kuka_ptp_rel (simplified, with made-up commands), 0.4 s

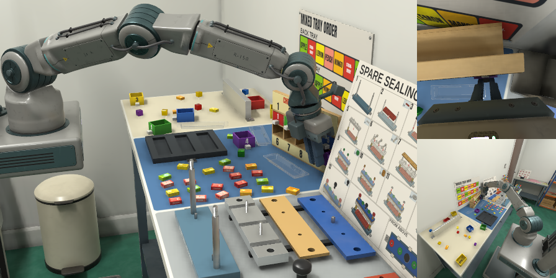R joints 43 68 28 46 -18 59 -42, 702 -369 49, 25 6 -97, 26 -96 1, 13. Torso joints 505. Base. Camera 206 -1472 558, 20 91 -36, 97 -22 -3

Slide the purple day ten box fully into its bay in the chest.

PTP_REL {A1 0.48, A2 -0.11, A3 0.42, A4 0.58, A5 0.33, A6 -0.61, A7 -0.29}
GRIP(27.7)
